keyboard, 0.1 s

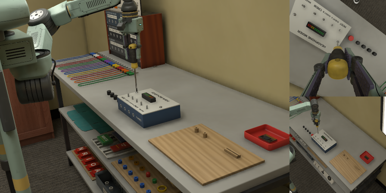R -73 349 1480, 0 100 0, -86 0 51, 30. Base. Camera 576, -3 34 94, 100 8 0

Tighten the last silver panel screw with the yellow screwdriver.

> a1 q12 x11
